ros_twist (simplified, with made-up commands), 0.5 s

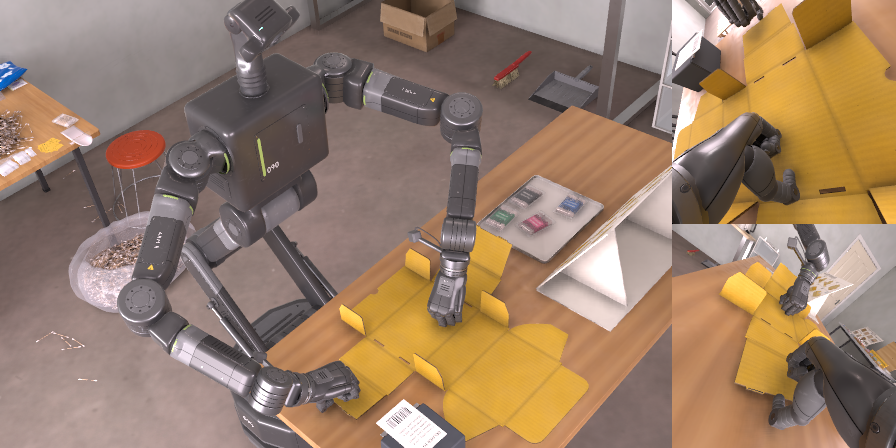R 497 -260 11, 6 28 -96, 19 94 29, 13, tips 16 15 107, 20 42 63, 6 43 74, -10 40 66, -21 39 60. L 508 53 -8, -6 26 -96, -26 93 27, 12, tips 16 -15 107, 21 -42 63, 6 -43 74, -10 -40 66, -21 -39 60. Base. Camera 1310 -858 1381, -59 46 -66, 69 71 -11

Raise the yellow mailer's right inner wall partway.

right_twist: {linear: {x: 0.000, y: 0.005, z: 0.048}, angular: {x: 0.47, y: -0.11, z: 0.00}}
right_gripper: {position: 0.010}
right_thumb: {thumb_x: 0.000, thumb_y: 0.000, thumb_z: 0.000}
right_index: {index_x: 0.000, index_y: 0.000, index_z: 0.000}
right_middle: {middle_x: 0.000, middle_y: 0.000, middle_z: 0.000}
right_ring: {ring_x: 0.000, ring_y: 0.000, ring_z: 0.000}
right_little: {little_x: 0.000, little_y: 0.000, little_z: 0.000}
left_twist: {linear: {x: 0.000, y: 0.000, z: 0.000}, angular: {x: 0.00, y: 0.00, z: 0.00}}
left_gripper: {position: 0.011}
left_thumb: {thumb_x: 0.000, thumb_y: 0.000, thumb_z: 0.000}
left_index: {index_x: 0.000, index_y: 0.000, index_z: 0.000}
left_middle: {middle_x: 0.000, middle_y: 0.000, middle_z: 0.000}
left_ring: {ring_x: 0.000, ring_y: 0.000, ring_z: 0.000}
left_little: {little_x: 0.000, little_y: 0.000, little_z: 0.000}
cmd_vel: {linear: {x: 0.000, y: 0.000}, angular: {z: 0.000}}
